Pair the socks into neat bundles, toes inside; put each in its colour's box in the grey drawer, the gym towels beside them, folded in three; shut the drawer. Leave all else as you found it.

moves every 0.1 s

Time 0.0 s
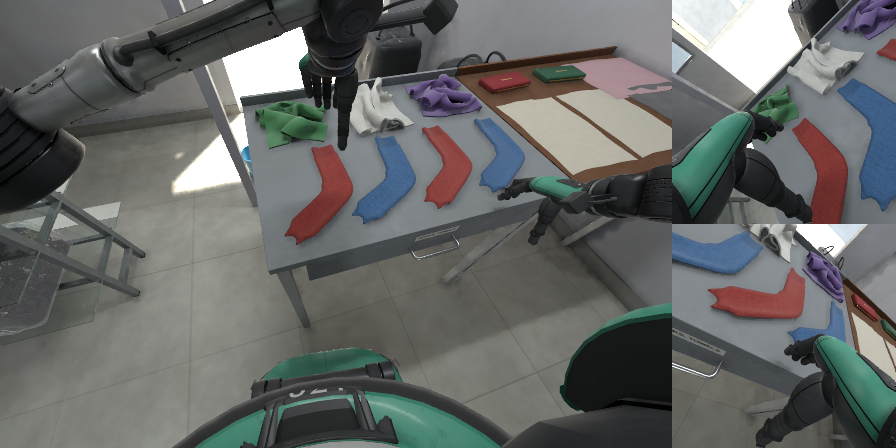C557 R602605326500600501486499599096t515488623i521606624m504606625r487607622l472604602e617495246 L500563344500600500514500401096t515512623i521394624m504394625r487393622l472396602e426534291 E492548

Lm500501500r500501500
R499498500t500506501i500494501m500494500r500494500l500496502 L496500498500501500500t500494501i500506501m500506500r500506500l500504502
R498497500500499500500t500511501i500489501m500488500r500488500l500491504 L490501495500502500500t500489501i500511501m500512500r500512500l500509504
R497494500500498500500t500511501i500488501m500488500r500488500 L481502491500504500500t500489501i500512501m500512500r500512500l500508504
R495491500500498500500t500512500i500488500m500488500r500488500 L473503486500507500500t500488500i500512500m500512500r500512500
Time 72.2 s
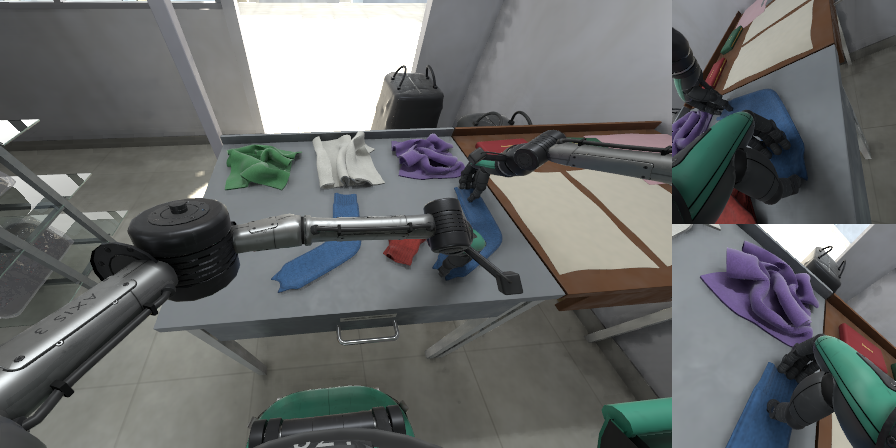C551 R594613374500600499501501600036t515521624i521572625m504571625r488573622l472575609e614532275 L563614314501600501416502446036t515478625i521428625m504428625r487427622l472425609e458559289 E495542

Rt500501500m500502501
Lm499500501
Lt500500501
Ri501500501 Lt500497500i500501500r500504500l500505500
Rm500502502 Lt500500501i499500500r500500499l501500500
Rt500505500i500495500m500496501r500495500l500495500 L500502501t500496500i500504500m501505500r500506500l500504500
R501504497i500493500 L501503502t500496500r500506500l500505500
R501504495t500505500i500493500m500495500r500495500l500495500 L502503503t500495500i500504500m500505500r500505500l500504500
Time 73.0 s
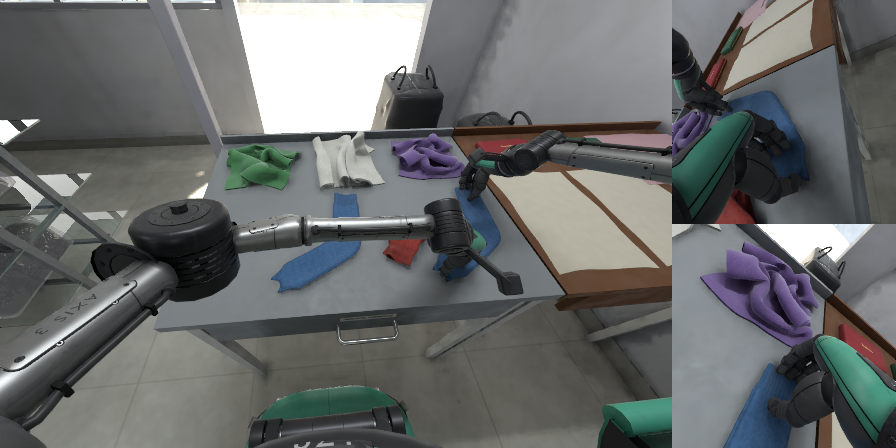C551 R594612374500600499501501600029t515524625i521568626m504569625r488569622l472571609e614532274 L563614314502600501416502446031t515477625i521431625m504431625r487432622l472429609e458559289 E495542

R501504495t500505500i500494500m500495500r500495500l500495500 L503503503t500495500i500504500m500505500r500506500l500505500
R501504495t500505500i500493500m500495501r500495500l500495500 L503503503t500495500i500504500m500505500r500506500l500505500
R501504495t500504500i500493500r500495500l500495500 L503503503t500494499i500504500m500505500l500505500
R501504495t500504500i500493500m500496501r500495500l500495500 L503503503t500493499i500504500m500505500r500506500l500505500
R501504495t500504500i500493499m500495500r500495500l500495500 L504503503i500504500m500505500r500506500l500505500
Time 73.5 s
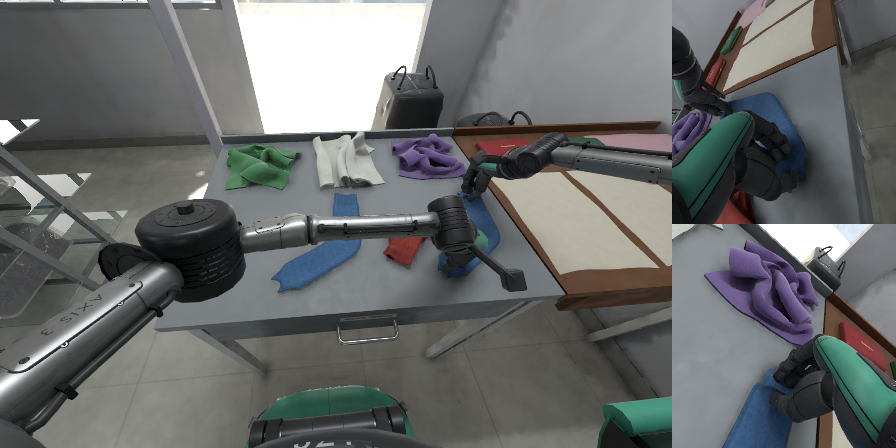C551 R594612372500600499501501600014t515531624i521559626m504562625r488562622l472564609e616532273 L565614315501600501416501446018t515471624i521437625m504439625r487441622l472437609e460559289 E495542

R501504495t500504500i500493499m500495500r500495500l501495500 L503503503t500496500i500503500m500504500r500506500l500506500
R500505495t500504500i500494499m500495500r500495500l501495500 L503503503t500496501i500502501m500504501r500506500l500506500
R500504496t499504500i500495500m500496501r500495500l500495500 Lt500496500i500502501m500504501r500506500l500506500
Rt500504500i500495499m500496500r500495500l500495500 L501503502t500493500i500503501m500504501r500506500l500506500
Rt500504500i500494499m500496500r500495500l500495500 Lt500491499i500505500m500505500r500505499l500506500
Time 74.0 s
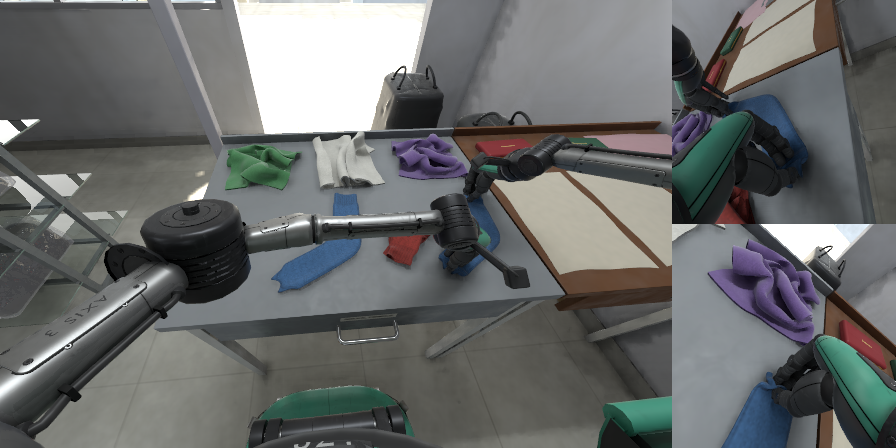C551 R594613370500600499501501600001t515537625i522552626m504554625r488554622l472556609e616532271 L566614316502600500416502446007t515466625i521443625m504446625r487450622l472446610e462559288 E495542

R501505499t500505500m500495500r500495500l500495500 Li500505500m500505500l501505500
Rt500501500r500495500l500495500 Lt500494500i500506500m500505500
Ri499498499m500495500r500495500l500496500 Lt500494500i500506500m500505500
R501505499t500508497i499495498m500499499 Lt500492500i500507499
Rt501517495i498491497m500498498 Lt500492499i500504499m500501500
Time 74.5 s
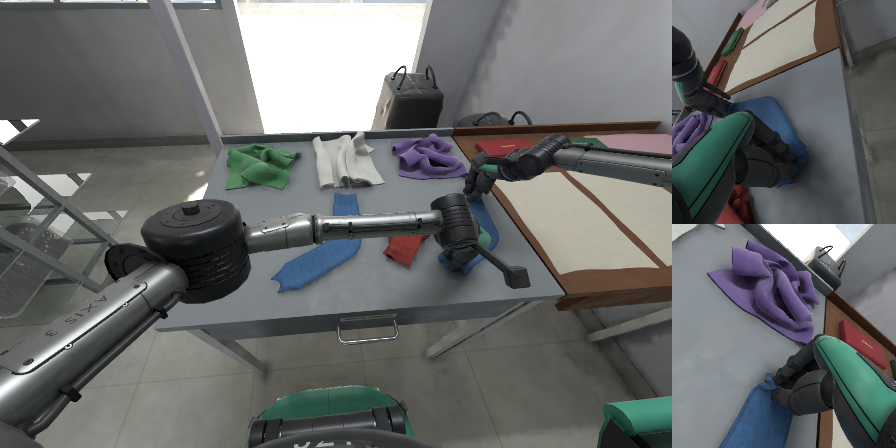C551 R594612370500600499501501600000t515537625i522551626m504549625r488547622l472549609e616532272 L566614316502600501416502446000t515462626i521449626m504451626r487453621l473451610e462559288 E495542

Rt502525491i498487495m501496497 Lt501486495i499507497m500504498
Rt503525490i498486494 Lt502476492i498512496m501507497
Lt503470489i498515494m501509496
Lt503471489
L500504501
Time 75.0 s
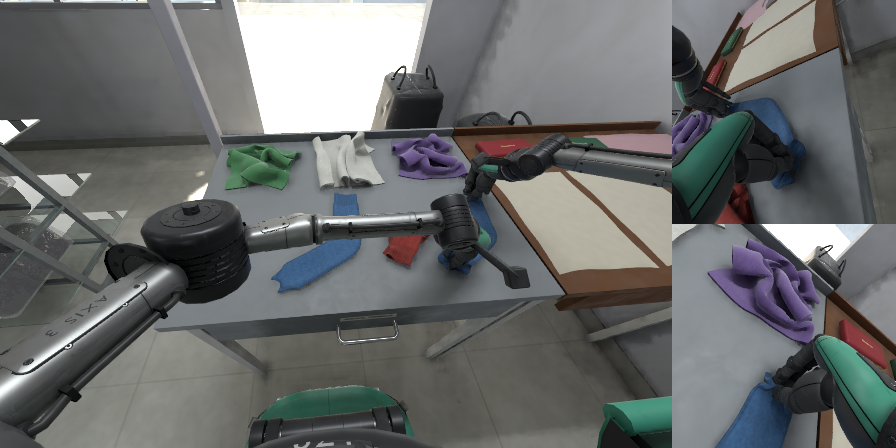C551 R594613370500600499501501600000t515539625i523551626m505550625r488547622l472549609e616532272 L566614316502600501416502446000t513455625i520450625m504453625r487453621l473451610e462559288 E495542

R501503499 L500503501
R501499499 L499499501
R501494500 L499493501
R500487501 L500486501
R499480500 L500480499
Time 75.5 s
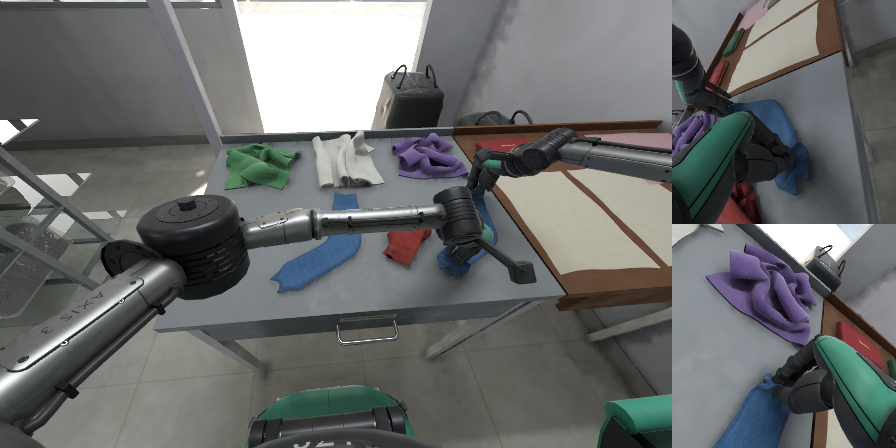C551 R594609369500600498501502600000t515540625i523551626m505550625r488547622l472549609e617531270 L566610316501600501416501445000t513455625i520450626m504453625r487453621l473451610e461558288 E495542

R499476499 L500476499
R499474499 L500474499
R499473501 L499473500
R499474500 L498473500t502500500i501501500m500496500r501496500l500498500e497484505
R497473500 L497473500t502501500i501500500l500496500e496477507
